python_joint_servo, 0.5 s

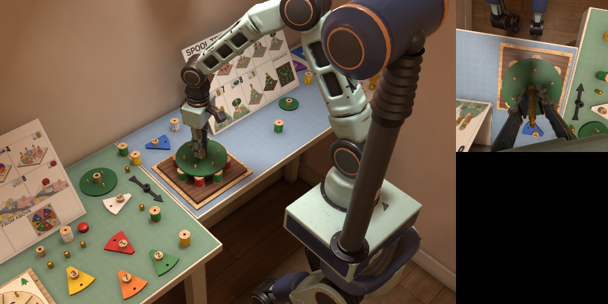R joints -4 28 19 111 -13 43 6, 455 152 97, -1 0 -100, -42 91 0, 20. Torso joints 333. Base. Camera -401 780 1125, 54 -46 -70, -65 -76 0
arm.servo_j([-0.067, 0.490, 0.338, 1.937, -0.227, 0.759, 0.107])
arm.gripper.move(0.020)
torso.move(0.333)
base.move(0.000, 0.000, 0.000)

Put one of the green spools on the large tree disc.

arm.servo_j([-0.065, 0.483, 0.339, 1.936, -0.224, 0.765, 0.103])
arm.gripper.move(0.040)
